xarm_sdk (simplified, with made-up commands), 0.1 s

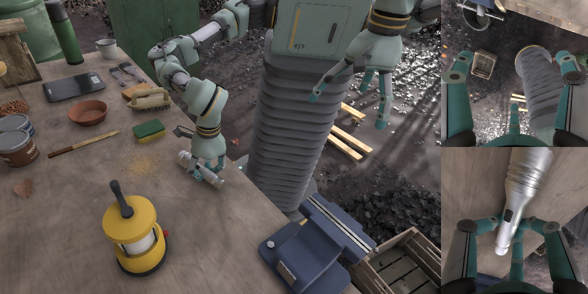R 544 -269 901, 0 0 -100, -72 69 0, 17, tips 0 -29 146, 11 7 141, 1 8 143. L 491 43 1148, 0 0 -100, 0 -100 0, 142, tips 0 82 147, 71 -41 147, -71 -41 147. Camera 1009 -166 1450, -72 -11 -69, -18 98 3
right.set_servo_cartesian([544.2, -268.5, 901.5, -179.9, -0.2, -133.5])
right.set_gripper_position(104)
right.move_thumb(0.0, -29.0, 145.9)
right.move_index(11.3, 6.5, 141.0)
right.move_middle(1.3, 8.0, 143.3)
left.set_servo_cartesian([491.0, 43.2, 1148.1, -179.9, 0.1, 0.0])
left.set_gripper_position(850)
left.move_thumb(0.0, 82.0, 146.6)
left.move_index(71.1, -41.0, 146.5)
left.move_middle(-71.1, -41.1, 146.5)

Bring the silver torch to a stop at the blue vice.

right.set_servo_cartesian([543.6, -267.8, 903.9, -179.9, -0.2, -133.5])
right.set_gripper_position(121)
right.move_thumb(0.0, 5.1, 127.5)
right.move_index(-15.6, -9.0, 119.3)
right.move_middle(25.0, -18.4, 114.6)
left.set_servo_cartesian([491.0, 43.2, 1148.0, -179.9, 0.0, 0.0])
